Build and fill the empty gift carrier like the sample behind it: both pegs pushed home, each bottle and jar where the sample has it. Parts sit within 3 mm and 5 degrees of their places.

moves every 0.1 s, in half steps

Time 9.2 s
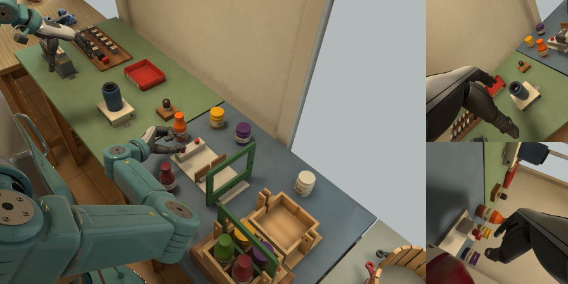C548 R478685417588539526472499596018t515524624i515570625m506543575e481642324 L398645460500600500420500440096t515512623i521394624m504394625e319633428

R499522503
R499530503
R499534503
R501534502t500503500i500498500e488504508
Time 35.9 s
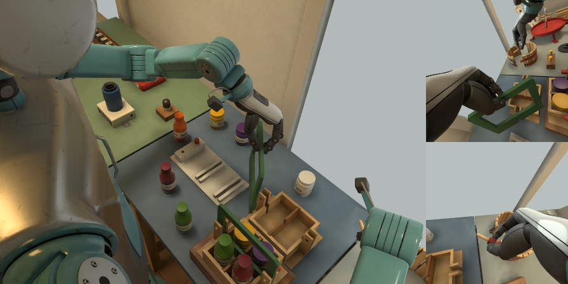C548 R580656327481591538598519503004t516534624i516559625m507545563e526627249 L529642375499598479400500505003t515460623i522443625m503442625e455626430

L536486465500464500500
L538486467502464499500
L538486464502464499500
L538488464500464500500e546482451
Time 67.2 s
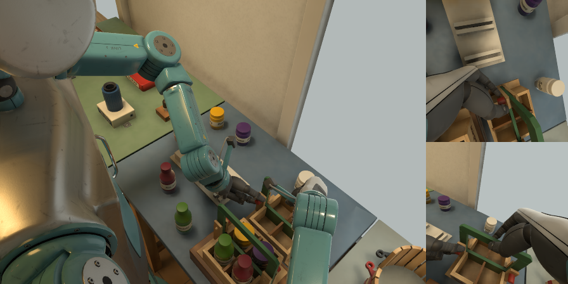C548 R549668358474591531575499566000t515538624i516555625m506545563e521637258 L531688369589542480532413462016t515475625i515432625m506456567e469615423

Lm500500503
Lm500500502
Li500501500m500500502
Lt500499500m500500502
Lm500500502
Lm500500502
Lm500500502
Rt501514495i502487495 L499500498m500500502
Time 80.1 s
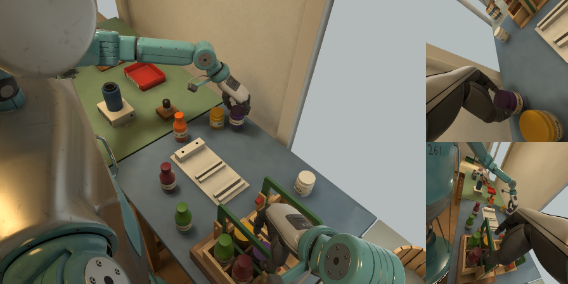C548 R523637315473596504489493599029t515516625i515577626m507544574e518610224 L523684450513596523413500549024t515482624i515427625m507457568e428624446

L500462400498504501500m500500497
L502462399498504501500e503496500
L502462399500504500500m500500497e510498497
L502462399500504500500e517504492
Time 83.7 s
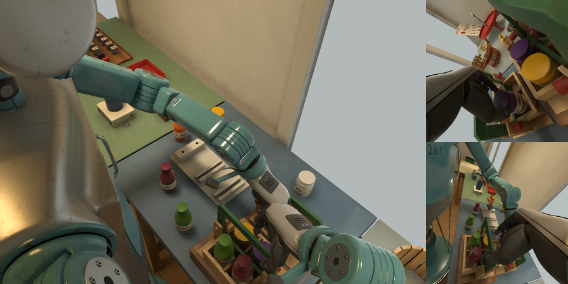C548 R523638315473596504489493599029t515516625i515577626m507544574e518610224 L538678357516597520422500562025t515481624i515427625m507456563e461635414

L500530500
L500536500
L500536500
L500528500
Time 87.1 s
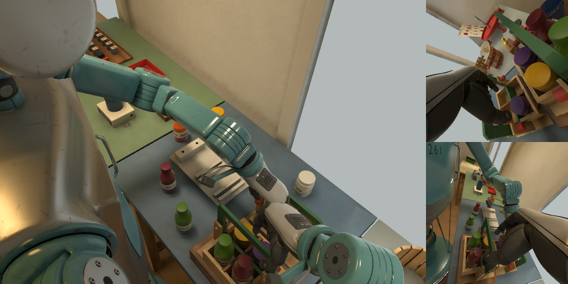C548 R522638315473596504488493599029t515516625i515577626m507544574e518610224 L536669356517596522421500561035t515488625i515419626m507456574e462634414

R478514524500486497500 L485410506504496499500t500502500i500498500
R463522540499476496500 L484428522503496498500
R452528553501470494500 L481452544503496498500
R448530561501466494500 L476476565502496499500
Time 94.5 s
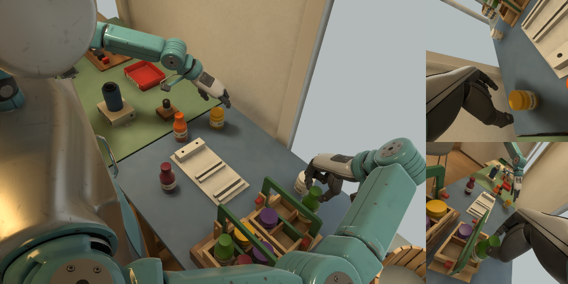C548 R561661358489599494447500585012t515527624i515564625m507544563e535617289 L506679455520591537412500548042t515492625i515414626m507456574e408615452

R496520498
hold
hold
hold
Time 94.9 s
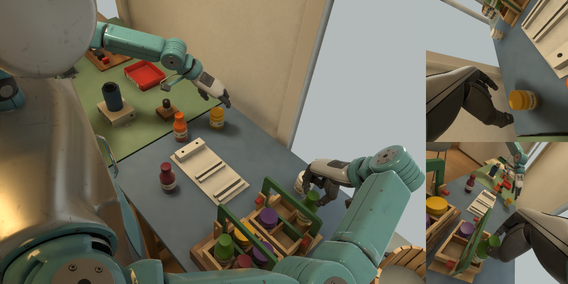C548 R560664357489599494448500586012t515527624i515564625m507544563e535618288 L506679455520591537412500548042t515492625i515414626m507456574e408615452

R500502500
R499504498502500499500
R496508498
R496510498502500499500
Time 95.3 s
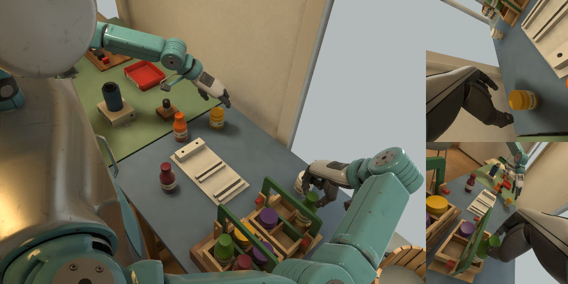C548 R560665357490599494448499586012t515527624i515564625m507544563e535619288 L506679455520591537412500548042t515492625i515414626m507456574e408615452

R497514500
R500518500
R500524500
R500532500
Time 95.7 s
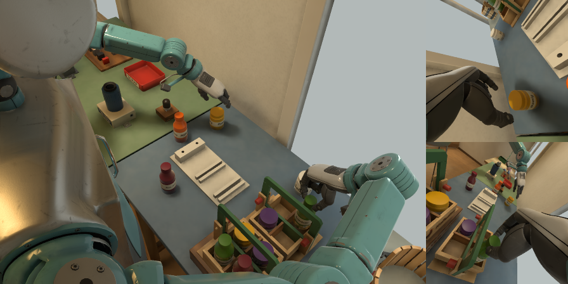C548 R560669357490599495448499586012t515527624i515564625m507544563e534621288 L506679455520591537412500548042t515492625i515414626m507456574e408615452

R500536500
R500536500
R498526501
R498518501
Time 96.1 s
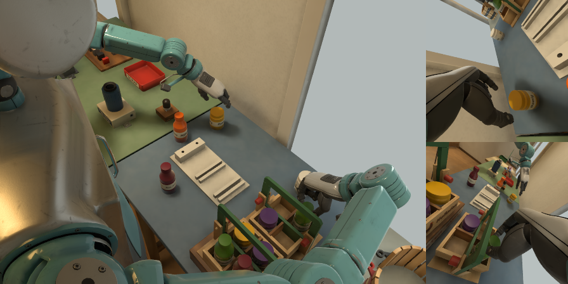C548 R560677357490599495448499585012t515527624i515564625m507544563e532623290 L506679455520591537412500548042t515492625i515414626m507456574e408615452

R500512500
R502508499
R502504499
R500502500
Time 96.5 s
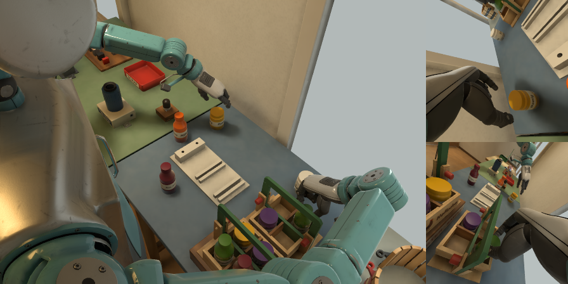C548 R560679357490599495448499586012t515527624i515564625m507544563e532623290 L506679455520591537412500548042t515492625i515414626m507456574e408615452

hold
hold
Rt501518495i503481494m500501500 L500506500
Rt500506499i501493499m500501500 L500512500
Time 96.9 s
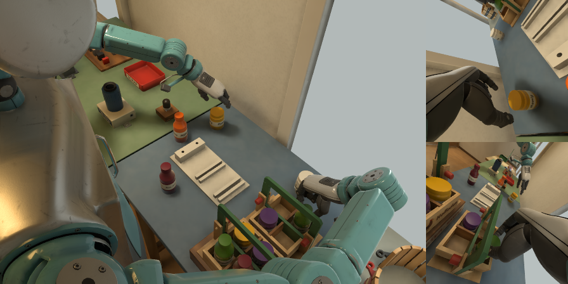C548 R560679357490599495448499586013t515527624i515565625m507545563e532623290 L506680455520591537412500548042t515492625i515414626m507456574e408615452

Rt500499500i500501500m500499500 L500524500
Rt500499500i500501500m500499500 L500534500
Rt500499500i500502500 L500538500
Rt500498500i500502500 L500538500t500499500i501502500
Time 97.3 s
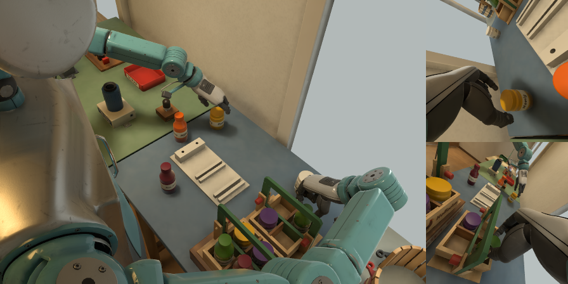C548 R560679357490599495448499586016t514525624i515567626m507544563e532623290 L506687455520591537412500548042t515492625i515414626m507456574e409618451

Rt500495500i500506500m500500502 L500530500t500497500i501504500
R500498500t501495500m500500506 L500518500i500504500
R503484500t501497500i500504500m499500507 Lt500497500i500505500
R506466498i500501500m499500506 L500502500t500497500i500505500
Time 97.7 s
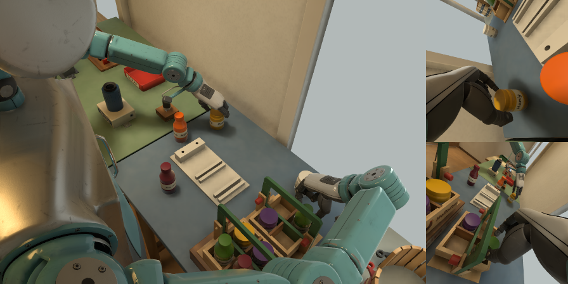C548 R560676357490599495448499585023t515521624i515573626m506544569e532623290 L506690455520591537412500548036t515489625i515419626m507456574e410620450

R510442487t500498500i500502500m499500506 Lt500497500i500505500
R515424474t500499500m500500502 Lt500497500i500505500
R518418467t500496500i500504500m500500502 Lt500497500i500505500
R518426467t500499500i500501500m500500502 Lt500496500i500505500
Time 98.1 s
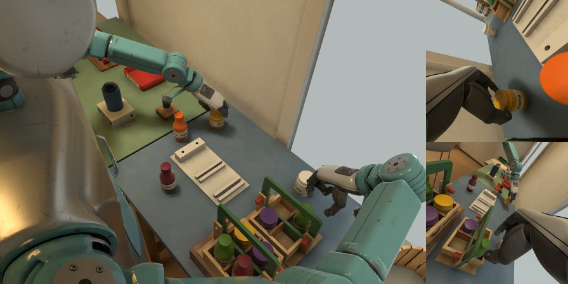C548 R563661351490599495448499586026t515519624i515576626m506544572e535619285 L506690455520591537412500548030t515486625i515425626m507456574e410620450

R514444475t500497500i500502499 Lt500496500i499500500
R508464484 Lt500495500i500499500
R502482493e506488491 Lt500497499i500505499
Ri500501500 Lt501488498i502515497m500500497
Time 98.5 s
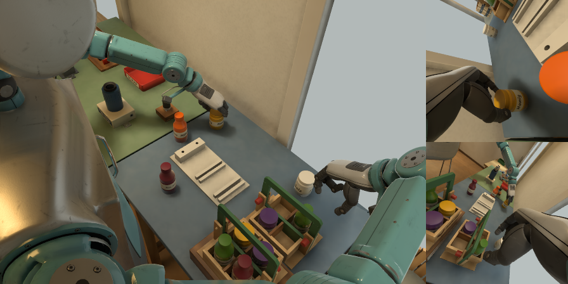C548 R565654348490599495448499586028t515517624i515577625m506543574e537615281 L506690455520591537412500548027t515483624i515425625m507456574e410620450

Lt502479495i503524494
Lt502475494i503525493m500500497
L499498498t502475494i503525493m500500497
L501486494m500500497
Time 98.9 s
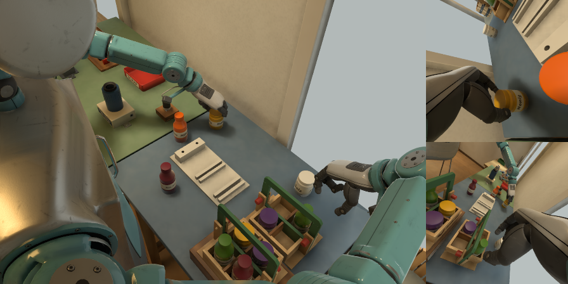C548 R565654349490599495448499586029t515517624i515577625m506543574e537615281 L506690455520591537412500548025t516482624i515428625m507456571e410620450

L504474485500502500500m500500497
L511464454500510500500m500500497
L514460422500516500500
L517456405500520500500m500500497e514496502
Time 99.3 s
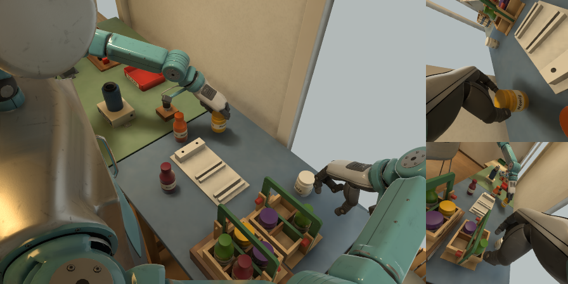C548 R565654349490599495448499586029t515517624i515577625m506543574e537615281 L509683443523590536417500555025t516482624i516428625m507456567e410619450

L519458401500520500500e520498500
L519460401500520500500m500500497
L519460401499520498500
L519460401497522500500
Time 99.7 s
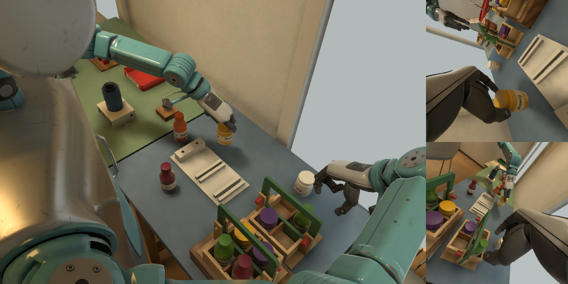C548 R565654349490599495448499586029t515517624i515577625m506543574e537614281 L512675425528590532424500565025t516482624i516428625m507456564e415620450

L519458401498522501500m500499498
L519458401500520500500
L519460401500520500500
R500500500 L519460401500520500500
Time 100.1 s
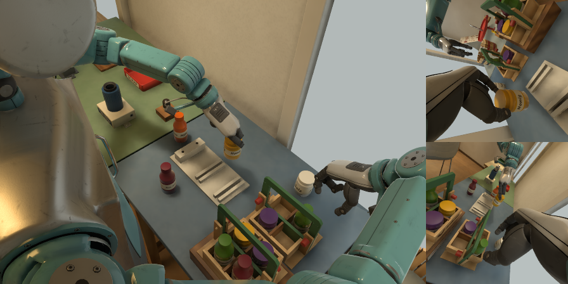C548 R565654349490599495448499586029t515517624i515577625m506543574e537614281 L517665401533591527437500577025t516482624i516428625m507455562e426623447

L519458401500520500500
L520458403500520500500
L519460401498522501500
L519460401498522501500
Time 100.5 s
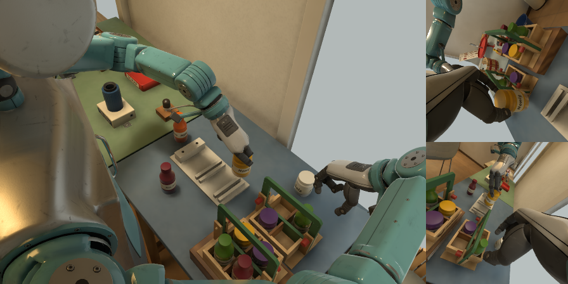C548 R565654349490599495448499586029t515517624i515577625m506543574e537614282 L521657380536591521450500586025t516482624i516428625m507455562e441624441

L520460403499520498500
L520460403499520498500
L517460402500520500500
L519458401500520500500e575478447
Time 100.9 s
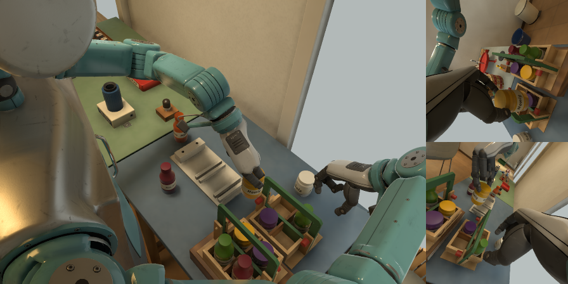C548 R565654349490599495448499586029t515517624i515577625m506543574e537614282 L525648359539591516463500593025t516482624i516428625m507455562e457623431

L520460403500520500500e571474445
L521468412500520500500
L521478422497520500500
L526496441499518498500
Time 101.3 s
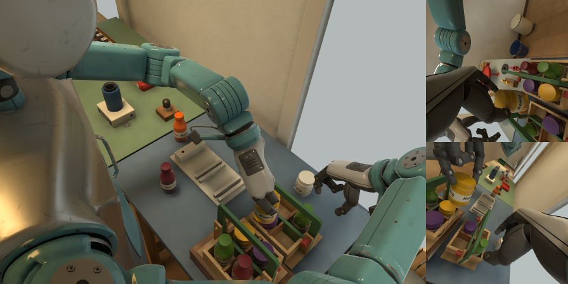C548 R565654348490599495448499586029t515517624i515577625m506543574e537615281 L529643342541591510475500597025t516482624i516428625m507455562e470618419

L528516461499516498500
L532538486499516498500
L536558505500514500500
L538576521500514500500
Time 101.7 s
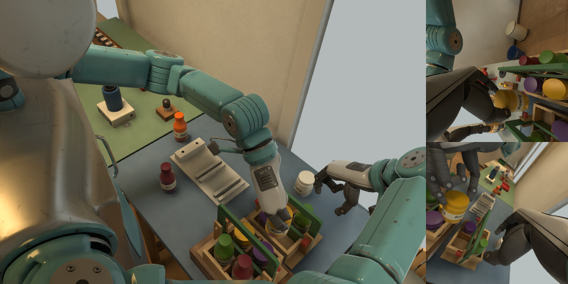C548 R565654349490599495448499586029t515517624i515577625m506543574e537615281 L536650337542591506486500599025t516482624i516428625m507455562e472620414

L538586531500512500500
L539588536499512498500
L538582534499512498500
L528562527500508500500
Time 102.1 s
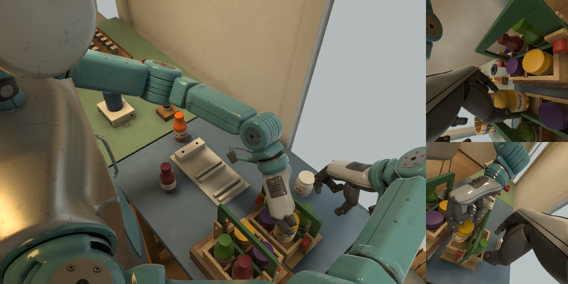C548 R565654349490599495448499586029t515517624i515577625m506543574e537615281 L545669344542591501496501600025t516482624i516428625m507455562e470625411

L518538517502504499500
L508516507
hold
hold
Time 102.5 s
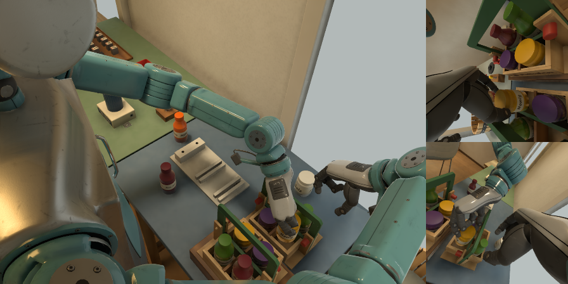C548 R565654349490599495448499586029t515517624i515577625m506543574e537615281 L547674346543590501498500600025t516482624i516428625m507455562e470627409

L500500500
L500504500
L502508499
L503512498503500500500
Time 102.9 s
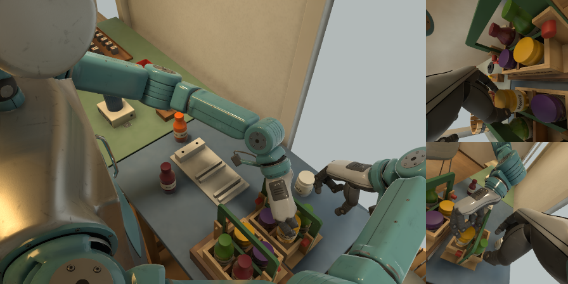C548 R565654349490599495448499586029t515517624i515577625m506543574e537615281 L548675346543590501497500600025t516482624i516428625m507455562e470627409

L502514499
L500516500
L500524500
L500530500
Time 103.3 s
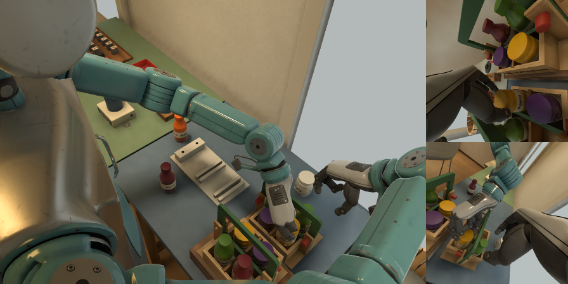C548 R565654349490599495448499586029t515517624i515577625m506543574e537615281 L548679346543590502498499600025t516482624i516428625m507455562e470628407

L500536500
L500536500
L500530500
L500520500
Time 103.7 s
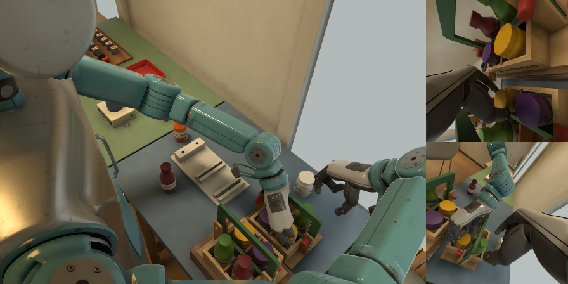C548 R565654349490599495448499586029t515517624i515577625m506543574e537615281 L548686346542591502498499600025t516482624i516428625m507455562e469631405

L500512500
L500510500
hold
L499502498
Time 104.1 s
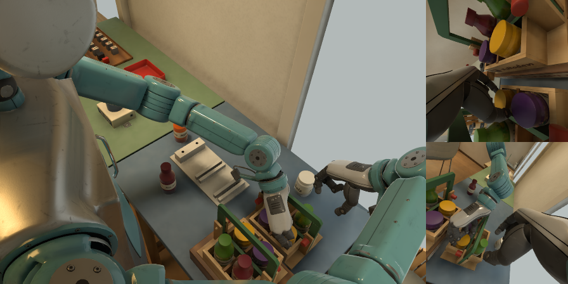C548 R565654349490599495448499586029t515517624i515577625m506543574e537615281 L548689346543590502497499600025t516482624i516428625m507455562e469632404

hold
hold
hold
Li503523494
Lt501488498i501512498
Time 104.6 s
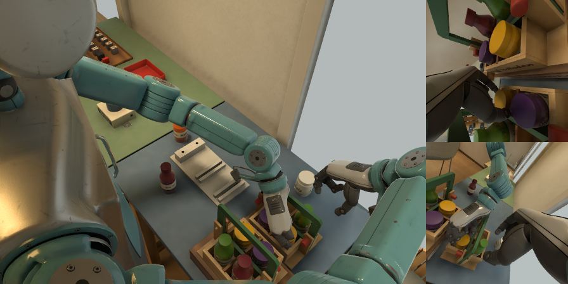C548 R565654349490599495448499586029t515517624i515577625m506543574e537615281 L548689346543590502497499600025t516482624i516427625m507455562e469632404

Lt500501500i499500500
Li500499500
Lt500502500i500499500
Lt500502500i501498500
Lt500503500i500497500
Lt500504500i500494500m500501505
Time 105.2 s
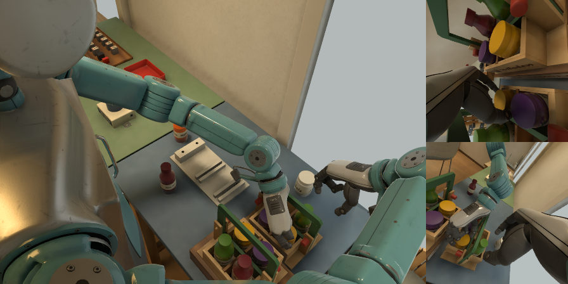C548 R565654349490599495448499586029t515517624i515577625m506543574e537615281 L548689346543590502497499600031t516485624i516424625m507455562e469632404

Lt500502500i500496500m500502507
L500500500m500501509
Li500499500
Lm500500505
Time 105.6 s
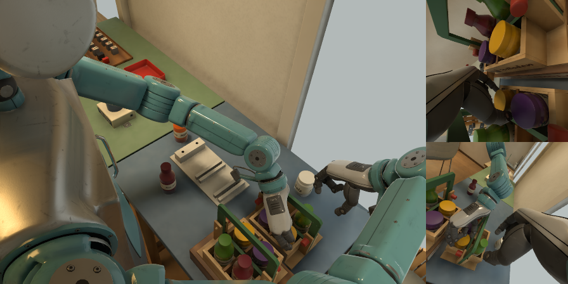C548 R565654349490599495448499586029t515517624i515577625m506543574e537615281 L548689346543590502498499600034t516487624i515420625m507457571e469632404

hold
hold
R510500483 L499482498
R519500466 L494462499500498503500t500499500i500501500
R521500457 L484444502499496508500
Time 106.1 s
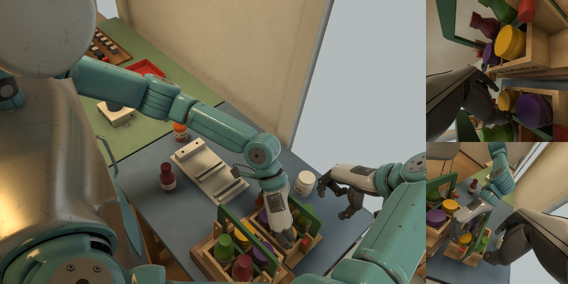C548 R567654345490599495448499586029t515517624i515577625m506543574e538614280 L547685346542591502497499600034t516487624i515420625m507457574e469631405

R518500461 L470436510496494515500e502472539
R512500476 L446448528497494520500
L426470545496494521500
L415482553496492521500t500499500
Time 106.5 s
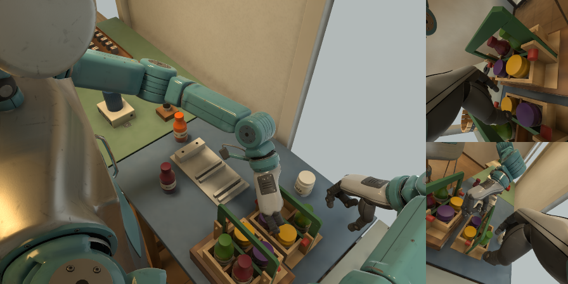C548 R569654340490599495448499586029t515517624i515577625m506543574e538614277 L536675351531595502493501600033t516487624i515421625m507457574e465627417

L413482555497492522500
L412482553497492522500t500495500i500504500
L414484552495494524500t500499500i500501500
R500500500 L413484555495494524500t500496500i500504500
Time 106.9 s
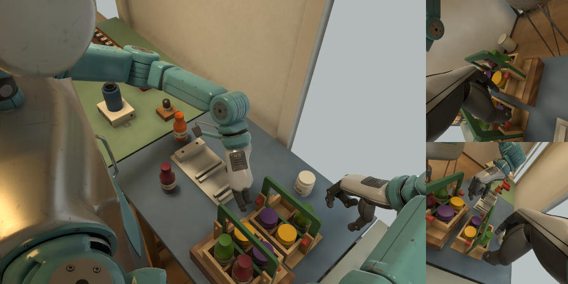C548 R569654340490599495448499586029t515517624i515577625m506543574e538614277 L517671362516599500487502599029t516484624i515423626m507457574e454627430

L413482555497492522500t499501500i499499500
L413482555497492522500
L413482555497494522500i500499500e435478551
L413484555497494522500e431474549
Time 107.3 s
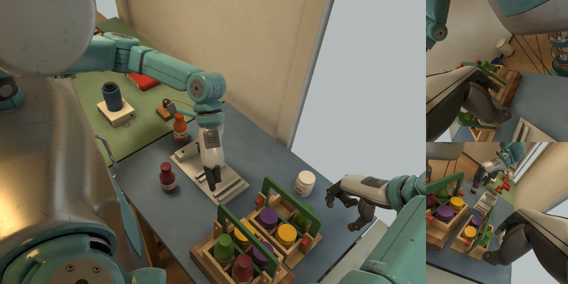C548 R569654340490599495448499586029t515517624i515577625m506543574e538614277 L498667374500600498481502598030t515485624i515422626m507457574e440624442

L413484555497492522500t500499500
L415484553496492521500t500499500
L417486552496492521500
L426496545496494521500
